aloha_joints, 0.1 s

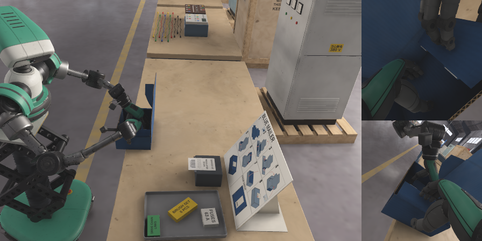R joints 55 29 -23 82 93 -90 -59, 543 -115 72, 0 33 -94, 1 94 33, 56, tips 15 11 125, 21 83 125, 4 82 125, -12 83 121, -27 84 109. L joints 67 26 -61 101 36 -83 48, 556 20 18, -2 1 -100, -98 22 2, 67, tips 15 -6 125, 21 -87 125, 4 -89 125, -12 -89 121, -27 -91 109. Torso joints 204. Base. Camera 744 -1351 1012, 2 83 -56, 100 0 4
[1.169, 0.454, -1.060, 1.758, 0.622, -1.454, 0.831, 0.70, 0.015, -0.006, 0.125, 0.021, -0.087, 0.125, 0.004, -0.089, 0.125, -0.012, -0.089, 0.121, -0.027, -0.091, 0.109, 0.953, 0.505, -0.403, 1.432, 1.624, -1.574, -1.028, 0.59, 0.015, 0.011, 0.125, 0.021, 0.083, 0.125, 0.004, 0.082, 0.125, -0.012, 0.083, 0.121, -0.027, 0.084, 0.109, 0.204, 0.000, 0.000, 0.000]

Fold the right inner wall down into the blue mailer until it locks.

[1.163, 0.440, -1.064, 1.709, 0.653, -1.446, 0.807, 0.80, 0.015, -0.005, 0.125, 0.021, -0.087, 0.125, 0.005, -0.107, 0.126, -0.012, -0.089, 0.121, -0.027, -0.091, 0.109, 1.005, 0.502, -0.485, 1.434, 1.526, -1.594, -0.990, 0.48, 0.015, 0.020, 0.124, 0.021, 0.079, 0.125, 0.004, 0.080, 0.125, -0.012, 0.078, 0.121, -0.027, 0.080, 0.109, 0.203, 0.000, 0.000, 0.000]
